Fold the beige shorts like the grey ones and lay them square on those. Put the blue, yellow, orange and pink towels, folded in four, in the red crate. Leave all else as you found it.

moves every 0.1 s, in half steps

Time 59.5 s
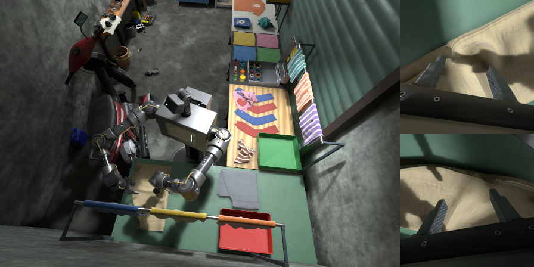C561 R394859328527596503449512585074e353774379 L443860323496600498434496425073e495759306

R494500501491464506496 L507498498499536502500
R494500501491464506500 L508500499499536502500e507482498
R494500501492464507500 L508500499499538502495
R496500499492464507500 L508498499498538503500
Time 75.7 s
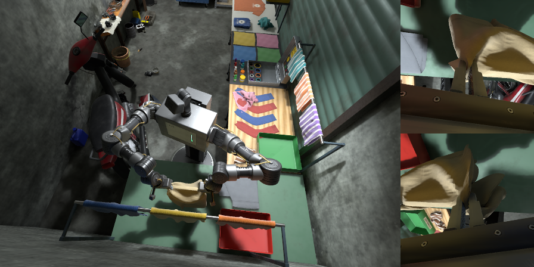C561 R467791314537593497408537508008e395727358 L516791309479598502403479508007e592718318

hold
L502498501
hold
hold
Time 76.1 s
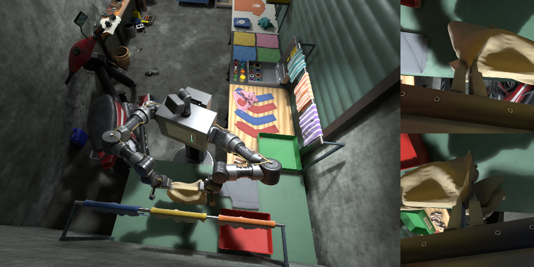C561 R467791314537593497408537508008e395727358 L517791309479598502403479508007e593718318

hold
hold
hold
hold
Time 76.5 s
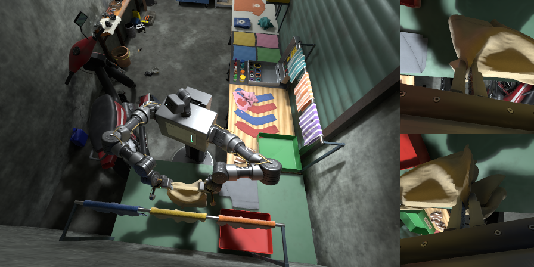C561 R467791314537593497408537508008e395727358 L517791309479598502403479508007e593718318

hold
hold
hold
hold
